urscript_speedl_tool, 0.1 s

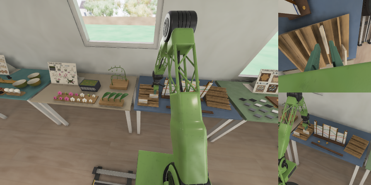R 177 736 749, 0 100 0, -11 0 -99, 28. Base. Camera 1588, 0 70 72, 100 0 0

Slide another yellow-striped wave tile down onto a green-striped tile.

speedl(in_tool([0.001, 0.000, 0.010, 0.00, 0.00, 0.00]), a=5)
rq_move(187)
set_base([0.000, 0.000, 0.00])
